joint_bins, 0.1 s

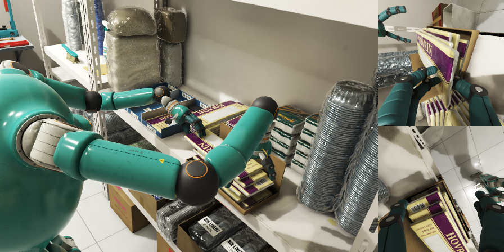R joints 68 76 -39 82 87 -101 -135, 509 -434 983, 1 2 -100, -90 43 0, 126, tips 0 -75 146, 12 74 146, -12 74 146. L joints 66 22 -36 73 87 -52 -49, 587 -112 945, 18 -87 -45, 1 46 -89, 11, tips 0 17 146, 12 -15 147, -12 -8 147. Torso joints 463. Base. Camera -99 -860 1564, 56 67 -50, 78 -62 5

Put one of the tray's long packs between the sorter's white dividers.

128 128 128 128 128 128 128 255 128 128 128 128 128 128 128 128 128 129 128 128 129 127 127 130 0 128 128 128 128 128 128 128 128 128 128 128 128 128
